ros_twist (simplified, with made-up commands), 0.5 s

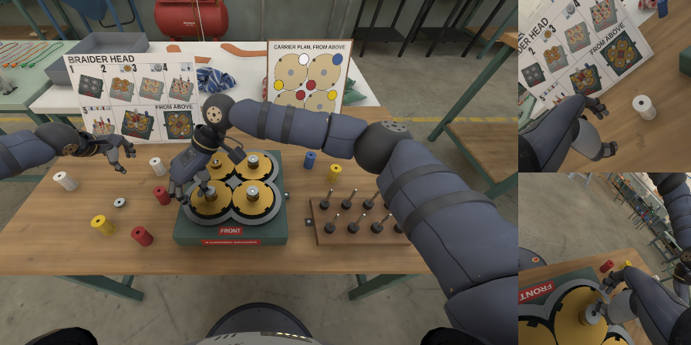R 420 161 112, 0 0 -100, -54 84 0, 18, tips 22 41 120, 24 74 126, 6 74 125, -10 40 66, -22 39 60. L 569 421 61, 0 -1 -100, -100 -4 0, 50, tips 15 -14 124, 24 -79 126, 6 -79 125, -10 -40 66, -21 -39 59. Base. Head 0 52. Camera 125 3 571, 62 0 -78, 0 -100 0

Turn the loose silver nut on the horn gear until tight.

right_twist: {linear: {x: -0.013, y: -0.024, z: 0.002}, angular: {x: -0.01, y: -0.01, z: 0.21}}
right_gripper: {position: 0.048}
right_thumb: {thumb_x: -0.023, thumb_y: -0.041, thumb_z: 0.002}
right_index: {index_x: 0.000, index_y: 0.000, index_z: 0.000}
right_middle: {middle_x: 0.000, middle_y: 0.000, middle_z: 0.000}
right_ring: {ring_x: 0.000, ring_y: 0.000, ring_z: 0.000}
right_little: {little_x: 0.000, little_y: 0.000, little_z: 0.000}
left_twist: {linear: {x: 0.001, y: -0.002, z: -0.001}, angular: {x: 0.00, y: 0.00, z: 0.00}}
left_gripper: {position: 0.050}
left_thumb: {thumb_x: 0.000, thumb_y: 0.000, thumb_z: 0.000}
left_index: {index_x: 0.000, index_y: 0.000, index_z: 0.000}
left_middle: {middle_x: 0.000, middle_y: 0.000, middle_z: 0.000}
left_ring: {ring_x: 0.000, ring_y: 0.000, ring_z: 0.000}
left_little: {little_x: 0.000, little_y: 0.000, little_z: 0.000}
cmd_vel: {linear: {x: 0.000, y: 0.000}, angular: {z: 0.000}}
head: {pan: 0.00, tilt: 0.00}
